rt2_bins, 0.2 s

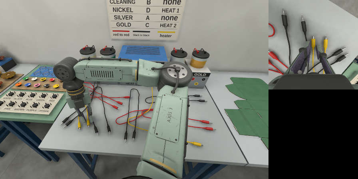R 567 244 823, -12 -6 -99, -43 90 -1, 18. Base. Camera 239 5 1301, 75 5 -66, 6 -100 0

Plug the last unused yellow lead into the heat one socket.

0 128 128 128 128 128 128 217 128 128 128
